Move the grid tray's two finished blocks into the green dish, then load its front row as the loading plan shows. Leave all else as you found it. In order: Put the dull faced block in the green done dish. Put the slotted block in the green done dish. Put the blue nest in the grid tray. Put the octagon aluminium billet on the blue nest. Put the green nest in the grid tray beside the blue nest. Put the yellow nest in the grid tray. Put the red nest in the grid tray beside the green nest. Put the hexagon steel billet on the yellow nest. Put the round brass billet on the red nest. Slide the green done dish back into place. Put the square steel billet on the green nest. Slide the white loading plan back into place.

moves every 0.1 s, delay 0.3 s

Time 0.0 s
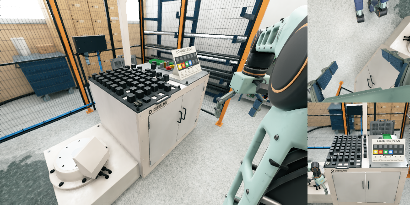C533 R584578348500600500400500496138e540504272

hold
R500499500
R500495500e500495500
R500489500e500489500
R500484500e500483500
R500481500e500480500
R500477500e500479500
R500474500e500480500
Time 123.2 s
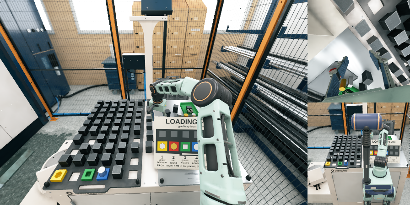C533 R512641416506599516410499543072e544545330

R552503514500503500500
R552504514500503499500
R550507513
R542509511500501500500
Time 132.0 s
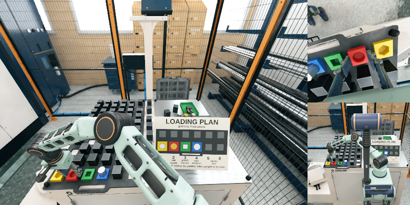C533 R391665337500599513400500498054e471562315

R500504500500500500500
hold
hold
R500500500
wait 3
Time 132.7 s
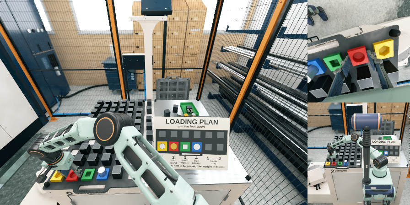C533 R390666337499599514400499498054e471563315

R500501500500500500510
hold
hold
hold
R500498500
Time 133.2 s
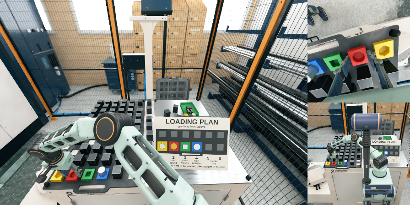C533 R391666337499599514400499498055e471562315

R500495500
R501488501
R504479503
R510472509
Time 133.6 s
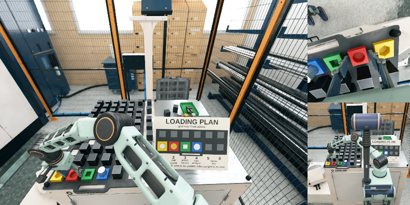C533 R391666337499599514400499498065e471562315

R520471519
R528475528501499500482
R533481533502498500500e531481513
R537485536502498500500e533484514
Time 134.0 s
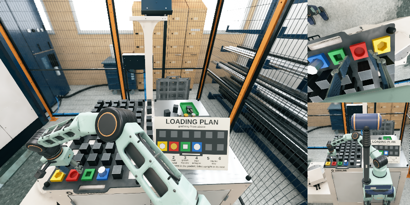C533 R393658339499599514400499498065e474557315

R538490538503498501500e533485512
R538493539503498501500
R538494538503498500500
R538496537503497500500
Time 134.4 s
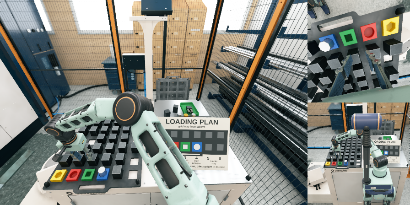C533 R407649352498599517400499496047e487548320

R538497538504497501500
R538498538504497501500e529495508
R538499538504497501500e529497508
R538500538504497501500e527498507
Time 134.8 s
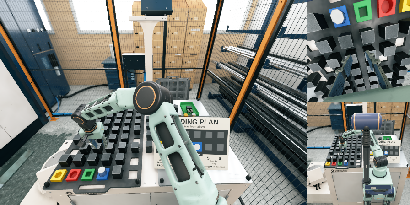C533 R424646369496598521400498492047e501543324

R538500538505497501500e526499506
R538500539505497501500e526500505
R539500538505496501500e526502505
R539500537505496501500e527503505
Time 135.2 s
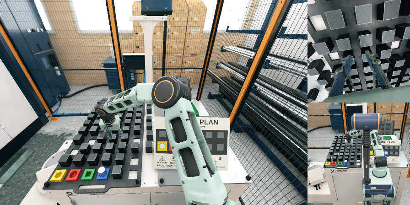C533 R441646385493596527401497487047e514541327

R540500536505497501500e527504505
R540500535505497501500e527504504
R540500535505496501500e527505503
R542499535506496501500e529507503
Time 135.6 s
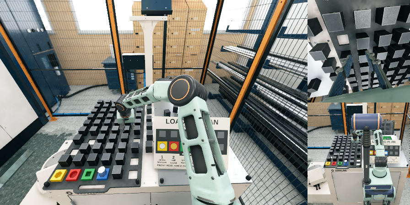C533 R458645402490594533402496481047e526541329

R543499533506497501500
R543499531505497501500
R544498530505496501500
R545498529505496501500
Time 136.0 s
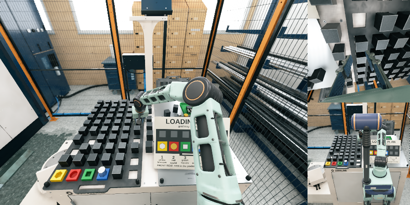C533 R477646418487591540403497475047e539544331

R546497528505497502500
R547498526505497501500e534518499
R547497524505497501500
R549496523505497501500
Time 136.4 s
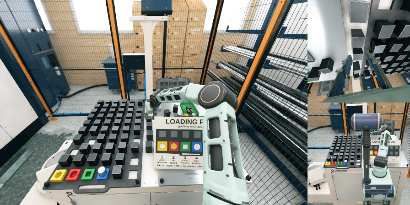C533 R496645431483587545405497470047e551549331

R550495520505497501500
R551496517505497501500
R552495513505497501500
R552494510504497501500e531521490
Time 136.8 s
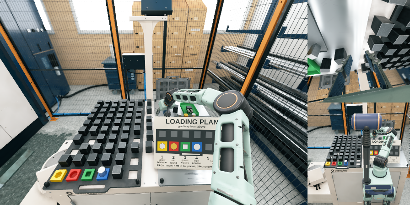C533 R517643441479584550406498465047e566557330

R553494508504497501500
R554495507504498501500
R553496506503498501500
R553498506503498501500
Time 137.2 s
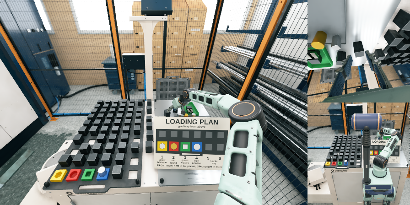C533 R540641447476580554408499460047e579565326

R554501506503498501500
R550505506
R542510505501500500500
R530514504
